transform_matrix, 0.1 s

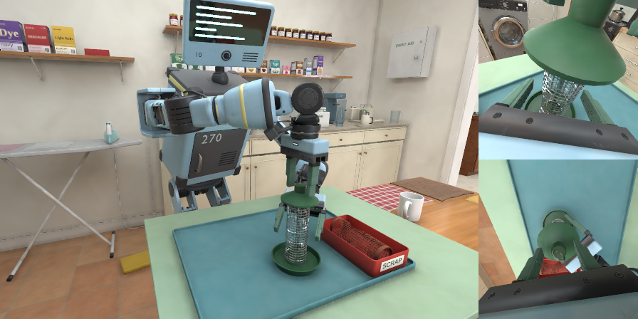R 634 -119 220, -1 0 -100, -99 13 1, 60. L 635 -122 100, 44 -80 -41, -87 -49 0, 92. Base. Camera 1006 -586 439, -77 58 -25, 60 80 0
right matrix: -0.130 -0.991 -0.009 0.634 -0.991 0.131 -0.004 -0.119 0.005 0.008 -1.000 0.220; gripper: 0.060
left matrix: 0.202 -0.874 0.442 0.635 -0.356 -0.486 -0.798 -0.122 0.912 0.004 -0.409 0.100; gripper: 0.092
base: 0.000 0.000 0.000

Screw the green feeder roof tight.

right matrix: -0.126 -0.992 -0.008 0.634 -0.992 0.126 -0.004 -0.118 0.005 0.008 -1.000 0.240
left matrix: 0.202 -0.874 0.442 0.634 -0.356 -0.486 -0.798 -0.120 0.912 0.004 -0.410 0.099
